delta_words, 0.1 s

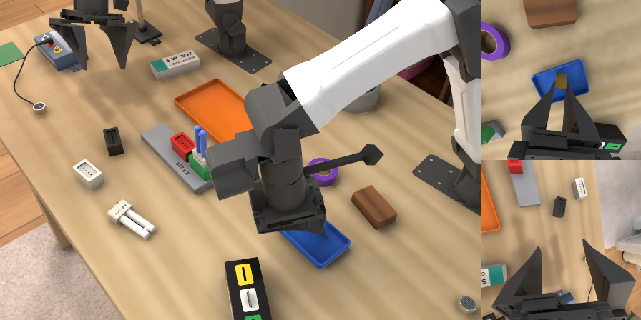R -254 555 759, -8 86 -51, -72 -40 -57, 75. L 119 632 452, 15 99 3, 15 1 -99, 21. Camera 1473, 0 73 68, 100 0 0

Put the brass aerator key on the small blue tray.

L left 3 down 4 near 1 tipaway 0 close 11
